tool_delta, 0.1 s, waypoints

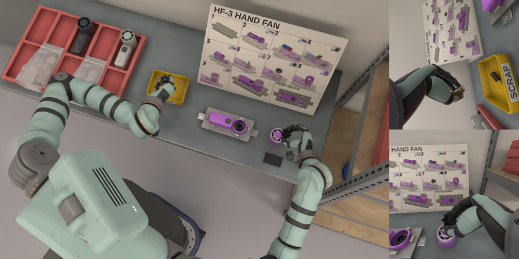R 268 1160 344, -55 69 47, 65 1 76, 30, tips 13 16 105, 17 59 105, 3 59 105. L -129 1129 507, -29 64 71, -83 21 -52, 11, tips 12 -28 104, 18 -50 105, 3 -51 105. Base. Camera 1263, -2 95 30, 100 2 0

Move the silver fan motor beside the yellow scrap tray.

R499500500500499500486t501513498i499491498m500495499 L583506480511489528489t501487496i499508497m500505498 B500500499
